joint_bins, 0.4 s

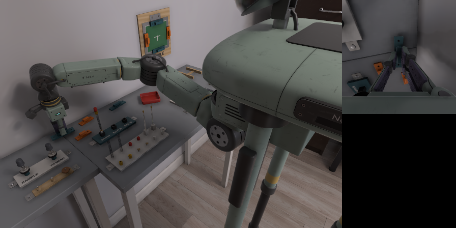R joints 7 103 -86 79 -90 94 -14, 768 319 37, 22 -2 -98, 97 -7 22, 11. Torso joints 607. Base. Camera -14 483 567, 58 -57 -58, -71 -70 -3

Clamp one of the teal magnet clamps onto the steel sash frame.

153 145 149 146 144 141 121 0 128 128 128 128
